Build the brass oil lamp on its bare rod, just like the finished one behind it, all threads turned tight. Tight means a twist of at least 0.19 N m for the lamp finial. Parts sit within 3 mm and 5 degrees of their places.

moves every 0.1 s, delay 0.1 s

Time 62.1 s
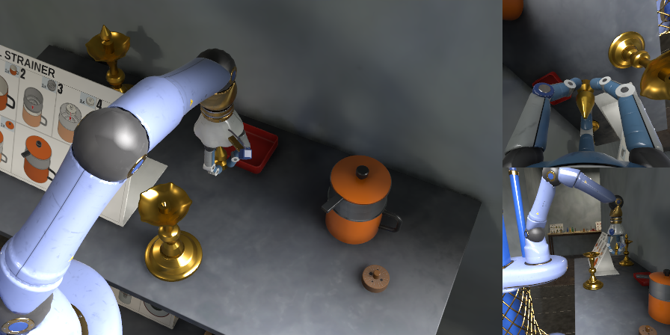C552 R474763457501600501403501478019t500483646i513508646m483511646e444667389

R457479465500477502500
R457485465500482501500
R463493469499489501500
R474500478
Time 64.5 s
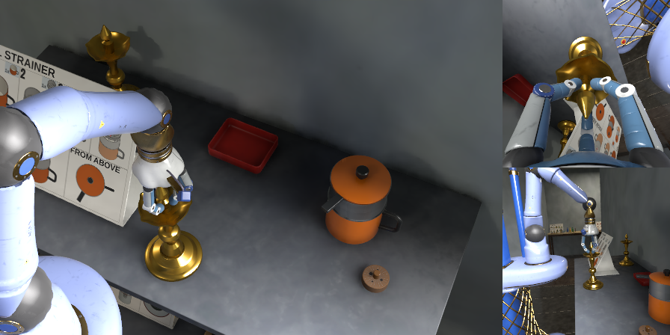C552 R453768439499600500401499512019t500484646i513508646m484512646e420658383

R498500500500558499500
R499500501500558499500
R499500501500557500500
R499500501500557500500
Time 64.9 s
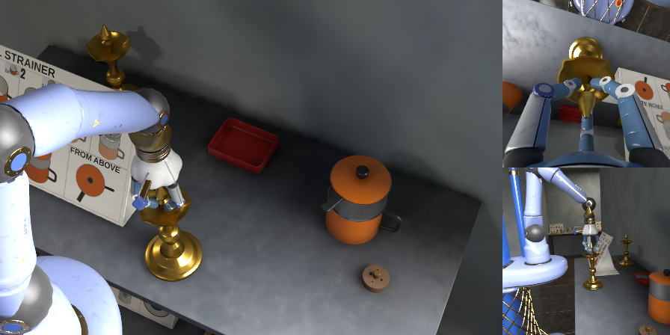C552 R453768439500600501450499587019t500484646i514508646m484512646e418657384

R499501501499558500500i483494491m518487489
R500501501499558500500
R500500501500557500500i482494491
R500500501500557500500
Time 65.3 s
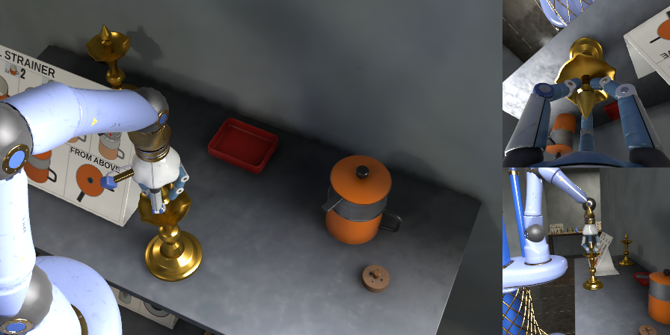C552 R453768440500600500520500598018t500484646i513508646m484511646e417657384

R501501501500558500500e504501500
R501501501500558500500
R501500501500558500500
R501501501499558500500
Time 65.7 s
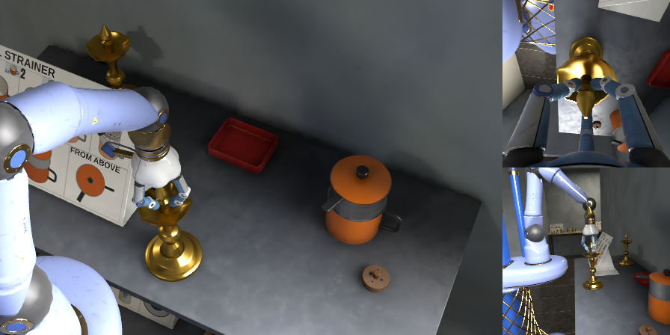C552 R453768440500600501586500551018t500484646i513508646m484511646e418657385

R502501500499558500500
R502501500500558499500
R502501499500558499500
R502501499500558500500
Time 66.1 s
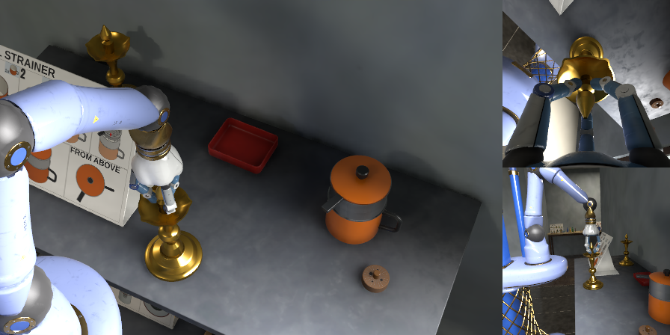C552 R453768440501600500596499471018t500484646i513508646m484511646e417657385

R502501499499558500500
R501501499499558500500i482495491
R501501498500558499500
R501501498500557499500
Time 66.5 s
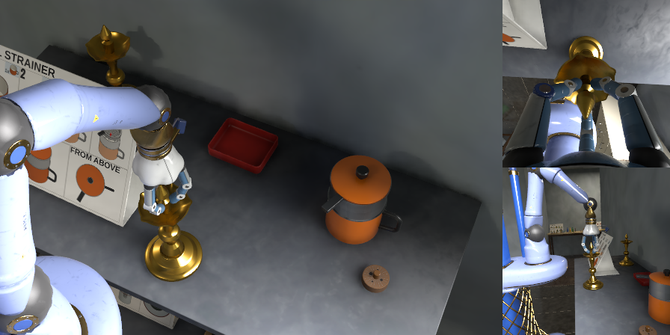C552 R454768440500600500543500410018t500484646i513508646m484511646e417657386

R500501498499558500500
R500501498499555500500
R500501499500535500500
hold
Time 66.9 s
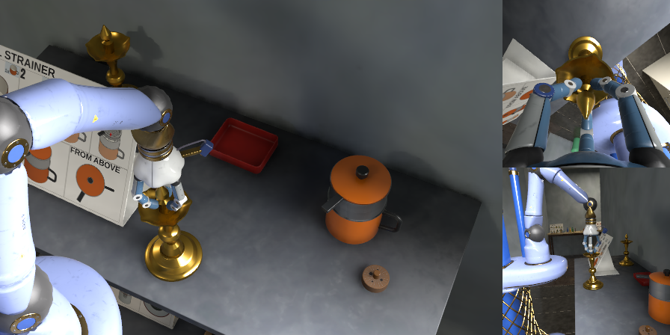C552 R454768440500600499467499406018t500484646i513508646m484511646e417657386

R500500499500502500500
hold
R500501499t500510495i487496493m515491492
R500501499500497500500t500503499i495499498m505497498
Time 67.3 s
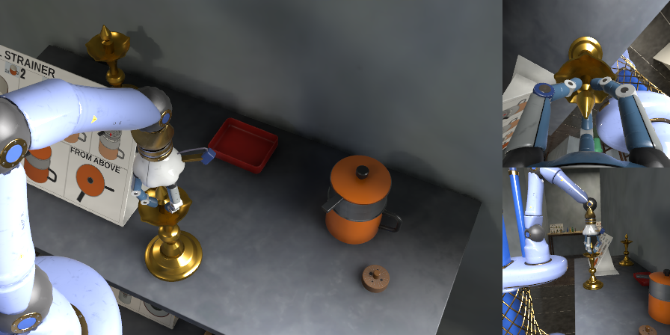C552 R454768440500600500462500407019t500483646i513508646m483511646e417657386

R500501500500495500500t500499500i501500500m500501500
R500501500499495500500t500499500i501501500m499501500
R499501500499494500500t500498500i501501500m499501500
R499500500500490500500t500498500i502501500m499501500
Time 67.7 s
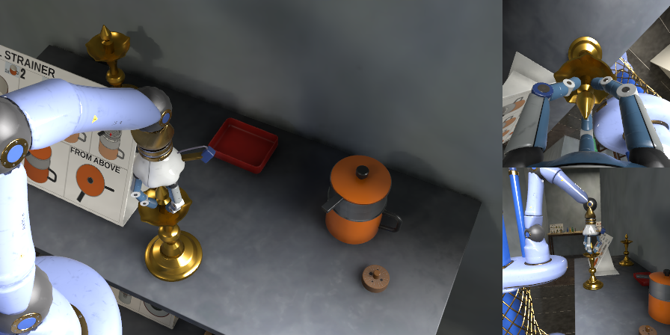C552 R454768440500600499469499405023t500481647i515509646m481512647e417657387

R499500500501482501500t500495500i506504500m496502500
R499500500500465501500t500494500i507504500
R499500500500449501500i505502500m498500500e503501497
R499499500501441501500t500498500
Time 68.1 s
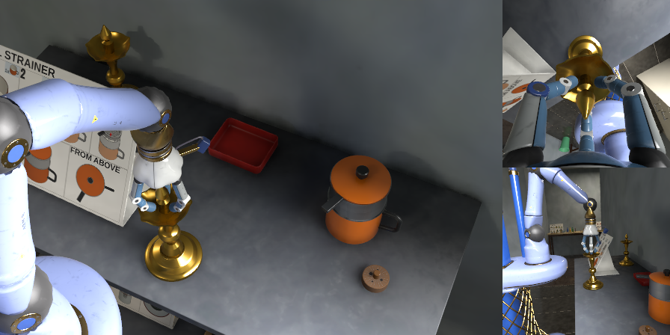C552 R453768440500600499515499401034t500475647i521513646m478514647e417658386

R500499499501439501500
R500500500501439500500
R500500500500438500500
R500499500500438501500
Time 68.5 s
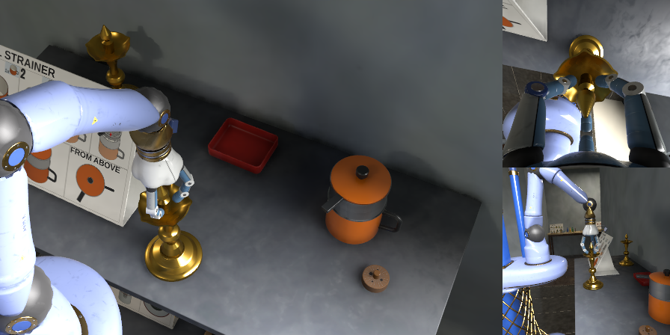C552 R453768440500600499591499459034t500475647i521512647m478513647e417658385

R500499500500439501500
R500500500500439501500
R500500500500439501500
R500499500501439501500
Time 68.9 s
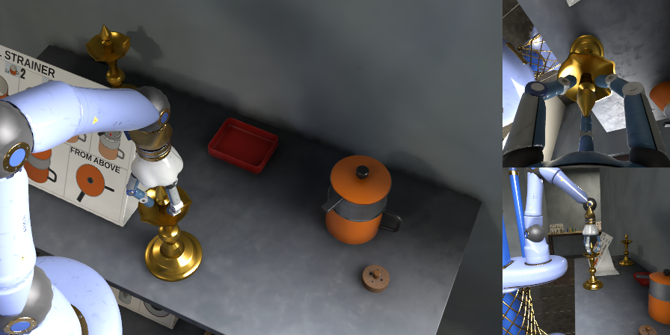C552 R453768440500600499590500544034t500475647i521512647m478513647e418658385

R501499500501439501500e504500497
R500499500500439501500
R500500500500438501500
R500500500501438500500
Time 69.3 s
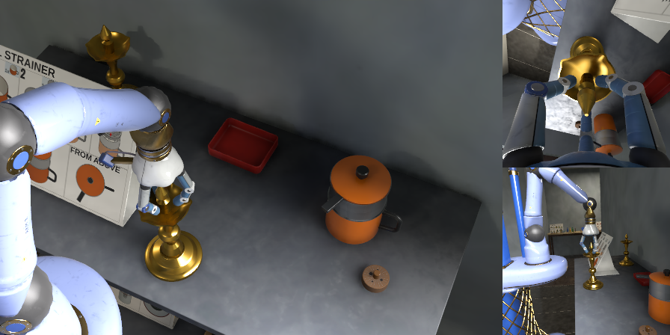C552 R453768440499600499533501594034t500475647i521512647m478513647e419658384

R500499500501439500500
R500499500500439500500
R500500500500439500500
R500500500500439500500
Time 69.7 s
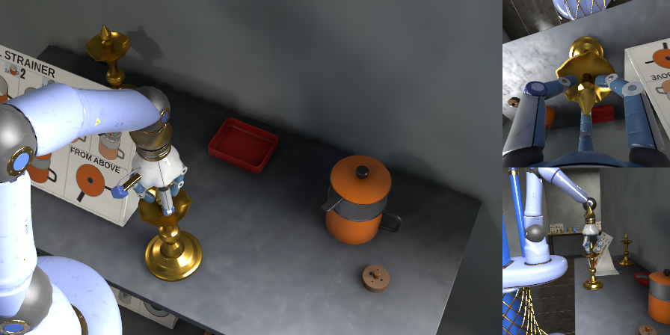C552 R453768440500600500439500579034t500475647i521512647m478513647e419658384

R500499500500439501500
R500499500500439501500e506501496
R500499500501438500500
R500499500501439500500
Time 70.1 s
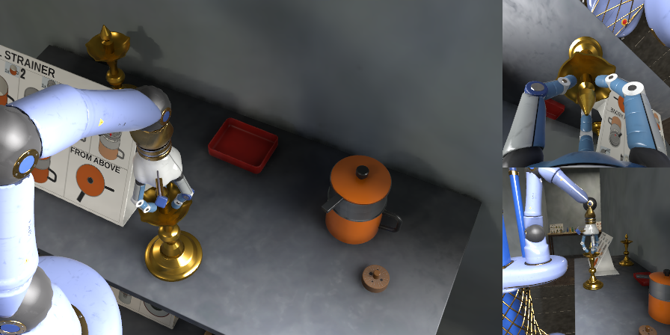C552 R453767440500600500401500514034t500475647i521512647m478513647e420658382

R500500500500439500500
R500500500500439500500
R500500500501443500500e508501494
R500500500501464500500
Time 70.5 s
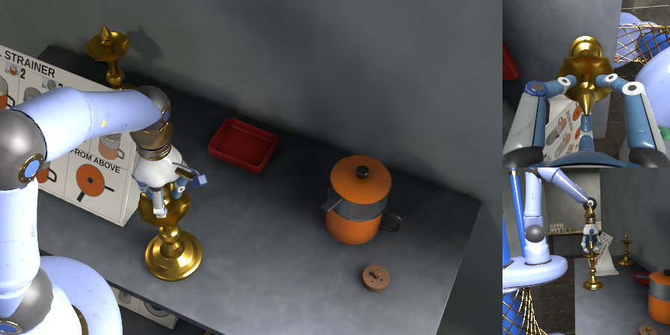C552 R453767440500600500425500434034t500475647i521512647m478513647e423658381

R501500500500486500500
hold
R500499500500500500500
hold
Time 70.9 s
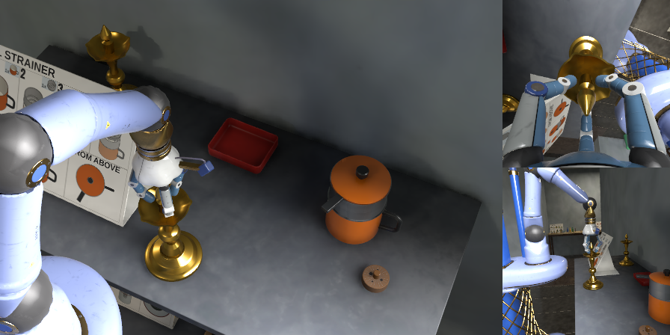C552 R453767440500600500434500425034t500475647i521512647m478513647e424658380

R500500500
Rt500503500i498499500m503498500
R500500500500502500500t500505500i496498500m504497500
R500500500500504500500t500505500m505497500
R500500500500506500500t500505500i496498500m505497500
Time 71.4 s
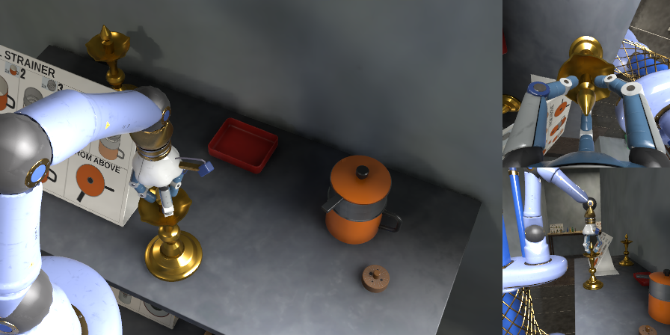C552 R453767440500600500432500427027t500479647i519511647m482511647e424658380

R500501500500506500500t500505500i496497500m505497500
R500501500500507500500t500505500i496497500m500500499
R500501500500509500500t500501499i499499499m503498498
R500501500500516500500t500506497i492496496m510494495
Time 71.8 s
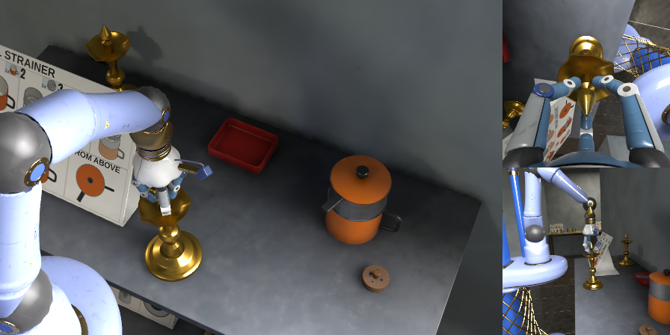C552 R453768440500600500423500436022t500482647i517509647m483510647e423658381

R500501499500525500500t500510495i487493493m515491493
R500500499500539500500i487494493
R500500499499552500500t500510495i486494493
R500500499499559500500t500512494i484493492m515491492
